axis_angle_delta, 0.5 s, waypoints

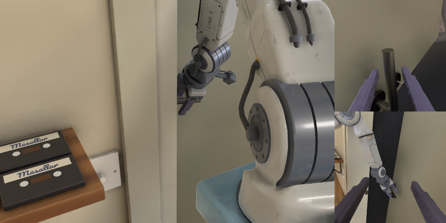R 541 -238 1277, 62 78 -7, 78 -62 5, 80. L 835 31 976, 60 -3 -80, -77 25 -58, 44. Camera 57 458 1481, 77 -38 -52, -45 -89 -1

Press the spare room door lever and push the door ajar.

right position: 0.0 0.0 0.0
left position: -2.2 -0.2 3.0; gripper: 6.4
